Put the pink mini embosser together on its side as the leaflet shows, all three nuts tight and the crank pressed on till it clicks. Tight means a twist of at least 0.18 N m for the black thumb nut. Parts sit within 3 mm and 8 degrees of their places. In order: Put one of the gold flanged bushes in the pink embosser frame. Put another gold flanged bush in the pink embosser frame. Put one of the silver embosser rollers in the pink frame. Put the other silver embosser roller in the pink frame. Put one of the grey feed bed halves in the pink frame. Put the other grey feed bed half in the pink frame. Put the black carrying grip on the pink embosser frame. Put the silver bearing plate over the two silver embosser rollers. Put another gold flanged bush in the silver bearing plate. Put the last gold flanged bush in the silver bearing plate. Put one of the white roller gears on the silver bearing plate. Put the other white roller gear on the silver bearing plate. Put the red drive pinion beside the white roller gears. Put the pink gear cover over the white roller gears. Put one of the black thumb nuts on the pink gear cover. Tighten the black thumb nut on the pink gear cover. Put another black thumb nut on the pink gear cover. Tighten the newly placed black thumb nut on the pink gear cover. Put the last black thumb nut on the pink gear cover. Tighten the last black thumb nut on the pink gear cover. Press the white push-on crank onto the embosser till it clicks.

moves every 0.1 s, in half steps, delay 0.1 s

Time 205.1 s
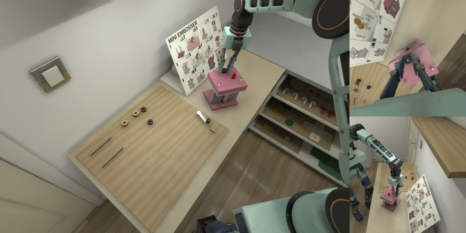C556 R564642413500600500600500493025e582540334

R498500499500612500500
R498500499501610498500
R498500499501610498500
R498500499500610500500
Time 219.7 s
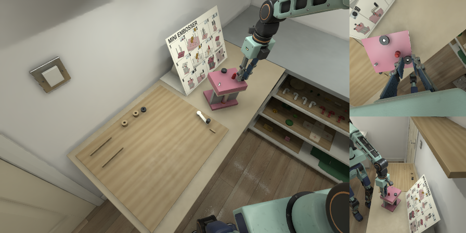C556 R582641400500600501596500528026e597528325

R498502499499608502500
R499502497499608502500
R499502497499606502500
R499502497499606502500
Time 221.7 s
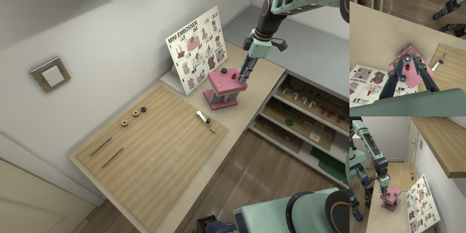C556 R582638400500600501497501400033e580526324

R500484500500386500500
R500490500500386500500
R500496500500386500500
R500500500500386500500
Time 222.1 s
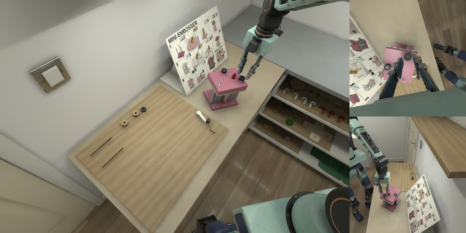C556 R582635400500600501574501433033e587525323

R500500500500384500500
R500500500500386500500e539504502
R500502500500386500500
R500508500500384500500
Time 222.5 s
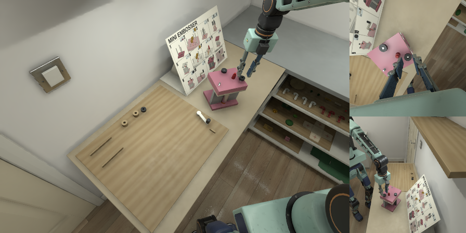C556 R582635400500600501599500513033e594525323

R500514500500386500500
R500514500500386500500
R500512500500386500500
R500514500500386500500
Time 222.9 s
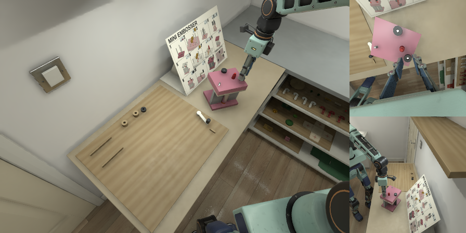C556 R582638400500600501553499585033e601527324

R499514502500388500500
R500512500502396501500
R500510500502414501467
R500506500500450500500
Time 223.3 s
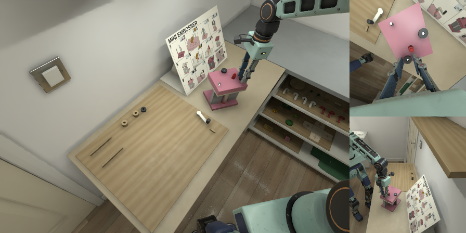C556 R582641400499600501476499597033e608531326

R499502502500484500500
hold
hold
R502500501500500500500
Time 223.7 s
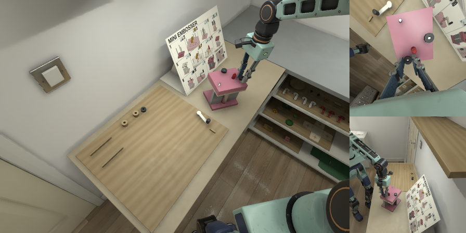C556 R582641400499600501462499593025e609532326

hold
hold
R500500500500546500500
R500500500500594500500e479490498
R500500500500610500500
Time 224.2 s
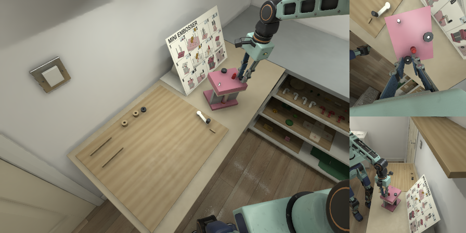C556 R582641400499600501475499597025e608532326

R500500500500610500500
R500500500498612499500
R500500500497610501500
R501500498499610502500
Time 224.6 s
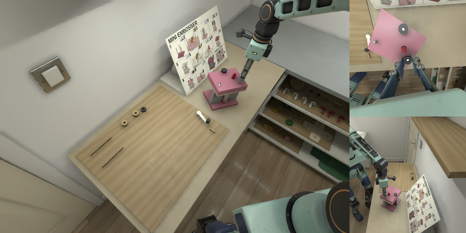C556 R582641400500600501555499584025e602529326

R501500498500610500500
R501500498497610501500
R501500498499610502500
R501500498499610502500
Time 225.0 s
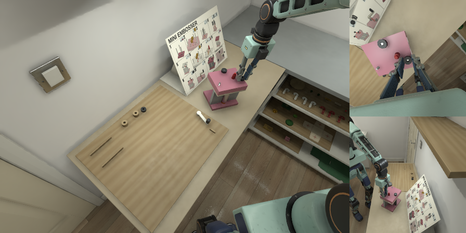C556 R582641401500600501599500515025e594528325

R499500497500610500500
R499500497500610500500e474498499
R499500497499610502500
R499500497499610502500
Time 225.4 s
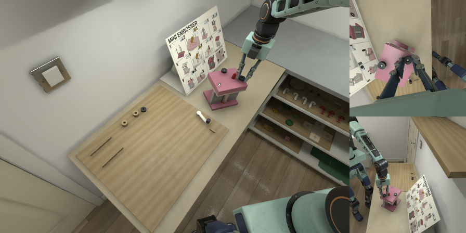C556 R582641401500600501578501437025e588527325

R498500499500610500500
R498500499500612500500
R498500499500610500500
R500500500500610500500
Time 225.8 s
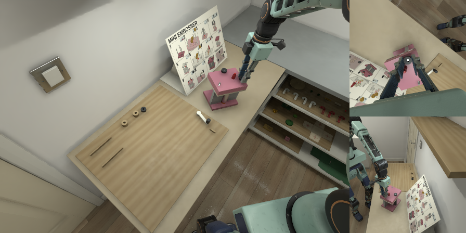C556 R582641400499600501505501400025e581527325

R500500500500602500510
R500500500500564500508
R500500500500524500500
hold
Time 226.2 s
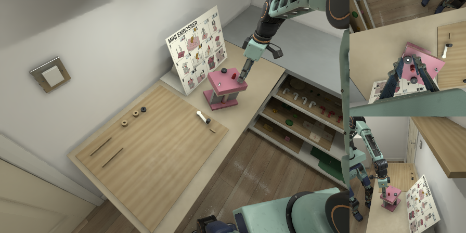C556 R582641400499600501441501420034e575528324

hold
hold
R500494500498458499500
R500486500500414500500
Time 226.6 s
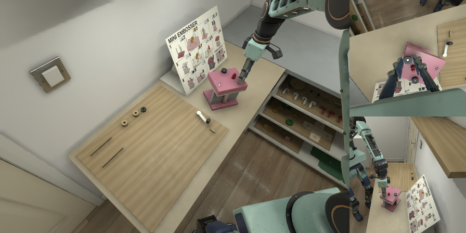C556 R582641400500600501442501419033e575528324

R500480500500394500500
R500480500500390500500
R499482502500386500500
R502484501500384500500
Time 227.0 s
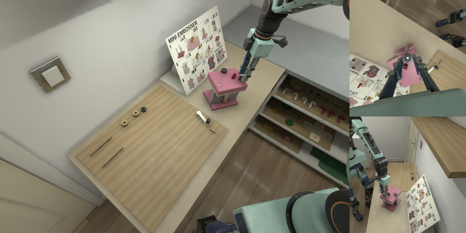C556 R582637400500600501518501402033e580526323

R500490500500384500500
R500496500500386500500e539500499
R500500500500386500500
R500500500500386500500
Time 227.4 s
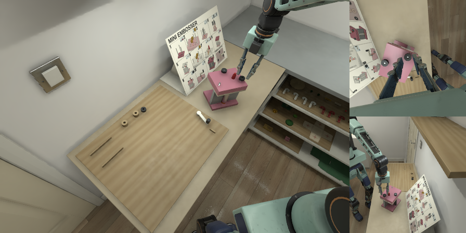C556 R582636400500600501587501450033e588525323

R498500499500386500500
R500502500500388500500
R500508500500386500500
R500512500500386500500
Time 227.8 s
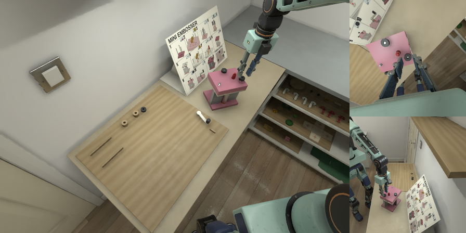C556 R582636400500600501594500534033e595525323

R500516500500386500500
R500514500500386500500
R500514500500384500500
R500514500502386501500
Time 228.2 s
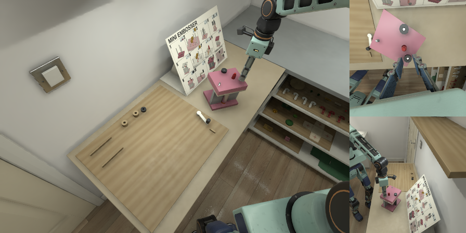C556 R582639400500600500535500594033e602528325

R500514500502396501500e537518506
R500512500501414498467e530516506
R500506500501450498500
hold
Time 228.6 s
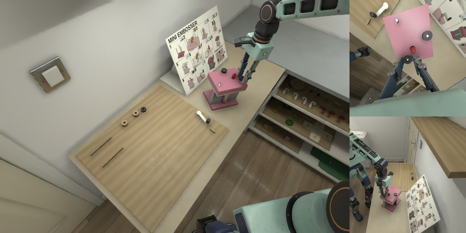C556 R582642400500600501465499594029e609532326

hold
hold
R499500502500500500500
hold
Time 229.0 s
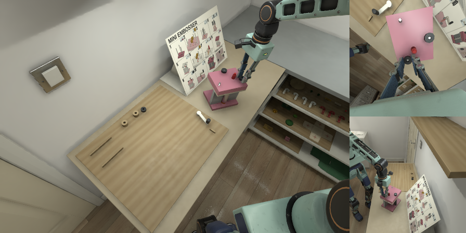C556 R582642400500600501462499593025e609532326

hold
R500500500500546500500
R500500500499594502500
R500500500499610502500
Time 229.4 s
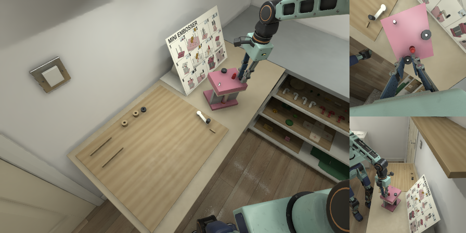C556 R582642400500600501485499599025e608532326

R500500500500608500500
R500500500498610499500
R500500500497610501500
R500500500500612500500
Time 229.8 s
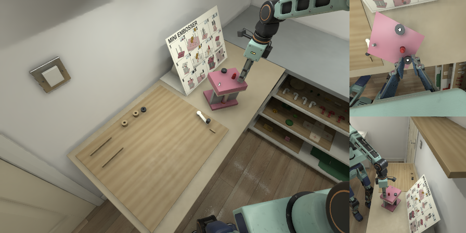C556 R582642400500600501563499578025e601529326

R500500500500612500500
R501500498499610502500
R501500498499610502500
R501500498499610502500
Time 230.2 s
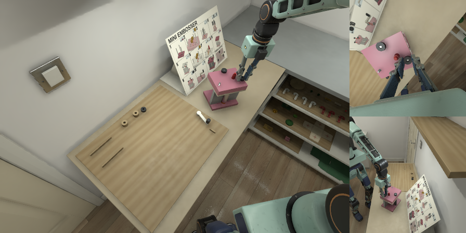C556 R582642401500600501600500505025e593527325

R501500498499612502500e474500499
R499500497500610500500
R499500497500608500500
R498500499500610500500
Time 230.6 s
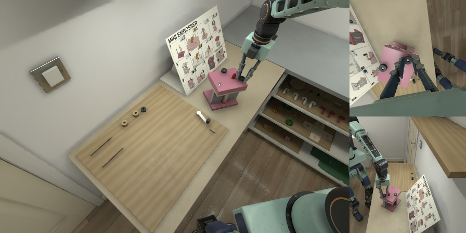C556 R582642401500600501571501429025e587527325

R500500500500612500500
R500500500500610500500
R500500500500610500500
R500500500500610500500
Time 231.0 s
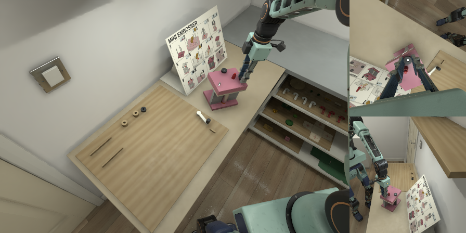C556 R582642400500600501495501400025e579527325

R500500500500602500510e476504501
R500498500500564500508
hold
hold
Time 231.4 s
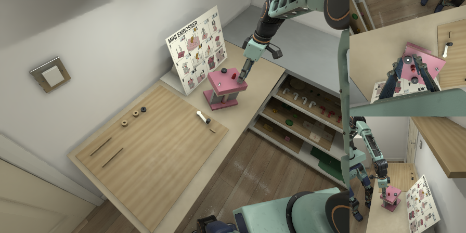C556 R582641400500600501439501421034e574528324

hold
hold
R500494500500458500500
R500486500500416500500
R500480500500396500500
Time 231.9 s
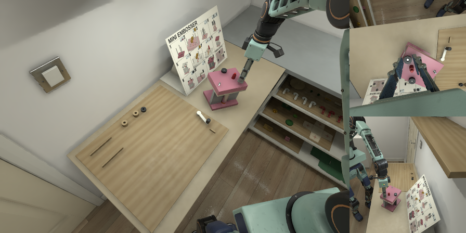C556 R582641400500600501458501409033e575528324

R500480500500388500500
R500480500500388500500
R500482500500386500500
R500490500500386500500
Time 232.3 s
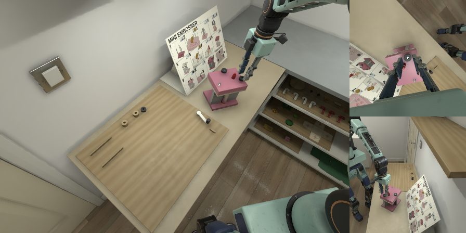C556 R582636400500600501539501408033e582525323

R500496500500384500500
R500500500500386500500
R500500500500386500500
R500502500500386500500
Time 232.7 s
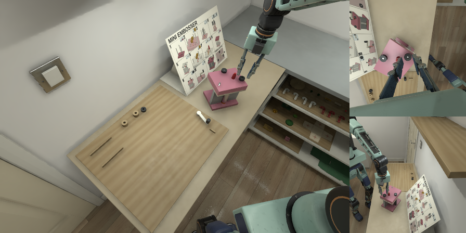C556 R582635400499600501595501470033e589524323

R499504502500384500500
R500508500500386500500
R500512500500386500500e537512506
R498514499500386500500e539514507
